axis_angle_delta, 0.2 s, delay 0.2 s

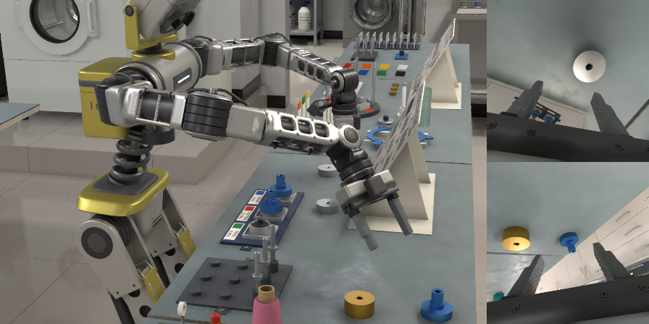R 634 -288 933, 52 -36 -77, 68 73 11, 76. L 441 323 887, 0 0 -100, -21 98 0, 76. Base. Camera 768 -1701 1567, -27 91 -32, 96 28 -2

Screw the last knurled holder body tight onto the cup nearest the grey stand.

right position: 5.9 -5.3 -0.7; rotation: -0.46 -0.10 0.88 14.1
left position: 0.0 0.0 0.0
base: 0.0 0.0 0.0
